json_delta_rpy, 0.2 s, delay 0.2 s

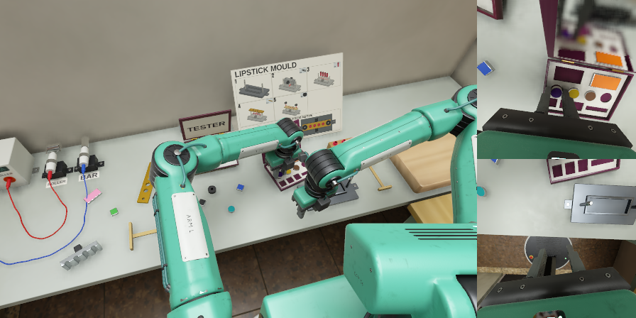R 397 -74 113, 0 0 -100, 23 -97 0, 42. L 596 -66 26, 0 1 -100, 22 -98 -1, 23. Base. Camera 56 218 886, 59 -15 -80, -25 -97 0

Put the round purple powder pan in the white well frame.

{"left": {"position": {"x": 0.2, "y": 0.1, "z": -1.4}, "grip": 0.18}}
